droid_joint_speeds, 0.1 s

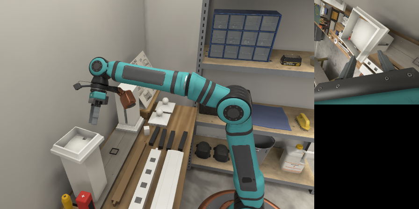R joints -42 12 74 38 94 140, 497 580 1109, -43 44 -79, 88 2 -47, 57. Base. Camera -238 686 1637, 73 -41 -54, -50 -87 -1

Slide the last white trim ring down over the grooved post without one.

[0.14, -0.01, 0.21, 0.47, -0.05, 0.31, 0.48, 0.000, 0.000, 0.00]
